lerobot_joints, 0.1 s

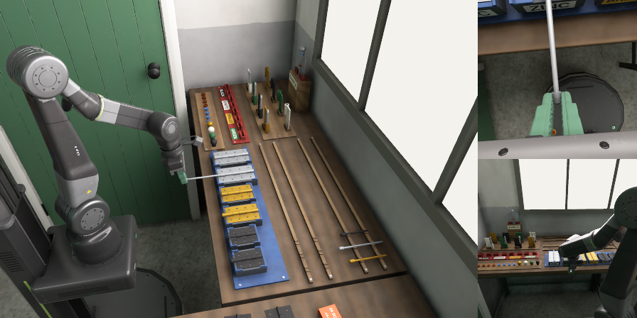R joints -37 10 117 -7 46 42, 362 121 39, 15 0 -99, 0 -100 0, 9. Torso joints 359. Base. Camera 398 -806 881, 13 76 -64, 98 -18 -2
{"j1.pos": -36.8, "j2.pos": 10.4, "j3.pos": 117.4, "j4.pos": -7.3, "j5.pos": 45.6, "j6.pos": 41.9, "grip.pos": 8, "t1.pos": 359.3, "forward.pos": 0.0, "left.pos": 0.0, "turn_left.pos": 0.0}

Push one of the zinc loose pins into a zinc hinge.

{"j1.pos": -33.8, "j2.pos": 13.3, "j3.pos": 113.8, "j4.pos": -6.9, "j5.pos": 46.0, "j6.pos": 38.5, "grip.pos": 0, "t1.pos": 359.3, "forward.pos": 0.1, "left.pos": 0.0, "turn_left.pos": 0.0}
